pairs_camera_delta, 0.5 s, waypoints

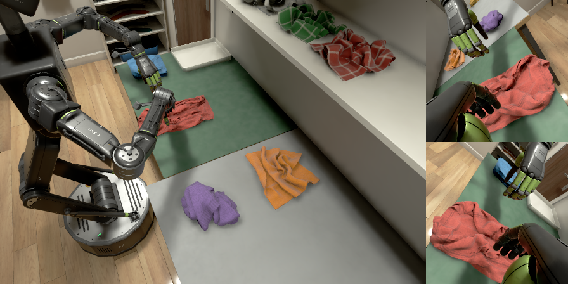R -206 -109 1237, 8 64 77, -25 -73 63, 56, tips 15 11 124, 21 82 125, 4 82 125, -12 83 121, -27 85 109. L -311 -276 1384, 6 62 79, -58 -62 53, 56, tips 15 -11 124, 21 -82 126, 4 -82 126, -13 -83 121, -28 -84 110. Base. Camera 1803, 0 -65 -76

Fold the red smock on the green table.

R: position x=-15 y=+1 z=+7 rotation rx=+0.0 ry=-2.3 rz=-0.7 grip=-13 thumb thumb_x=+0 thumb_y=+7 thumb_z=+0 index index_x=+0 index_y=-7 index_z=+0 middle middle_x=+0 middle_y=-7 middle_z=+0 ring ring_x=+0 ring_y=-7 ring_z=+0 little little_x=+0 little_y=-8 little_z=+0 | L: position x=+0 y=+0 z=+0 rotation rx=+0.1 ry=+0.0 rz=+0.0 thumb thumb_x=+0 thumb_y=+0 thumb_z=+0 index index_x=+0 index_y=+0 index_z=+0 middle middle_x=+0 middle_y=+0 middle_z=+0 ring ring_x=+0 ring_y=+0 ring_z=+0 little little_x=+0 little_y=+0 little_z=+0 | base forward=+0 left=+0 turn_left=+0.0
